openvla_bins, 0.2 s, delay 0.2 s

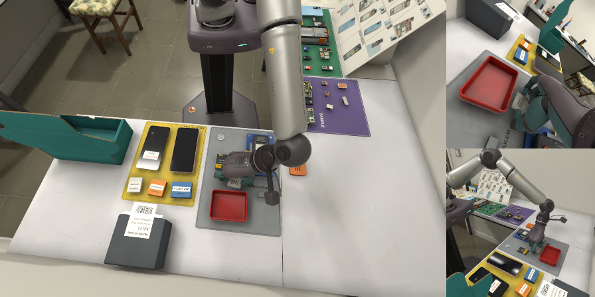R 34 102 631, 1 51 86, -98 -16 10, 22, tips 18 21 107, 17 71 108, 6 45 63, -10 43 56, -22 42 51. Base. Camera 609, -1 -46 -89

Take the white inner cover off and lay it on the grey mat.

128 128 128 128 128 128 71 127 123 128 127 133 128 128 128 128 128 128 128 128 128 128 128 128 128
